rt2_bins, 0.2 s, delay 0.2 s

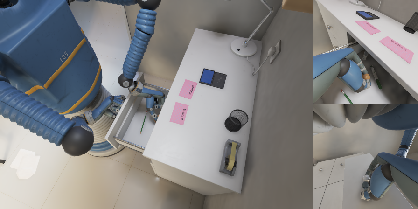R 391 9 73, 82 30 -49, 0 85 53, 12, tips 30 47 176, 32 99 179, 11 72 102, -19 69 90. L 604 38 75, 41 -52 -74, -48 -82 31, 13, tips 27 -46 198, 29 -98 200, 11 -72 101, -18 -69 91. Camera 812 -386 1057, -23 44 -87, 93 37 -6

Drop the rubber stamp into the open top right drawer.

0 128 128 128 128 128 128 255 128 128 128 128 128 128 128 128 128 128 128 128 128 128 128 128 128 128 214 128 133 128 127 120 128 128 128 130 128 129 131
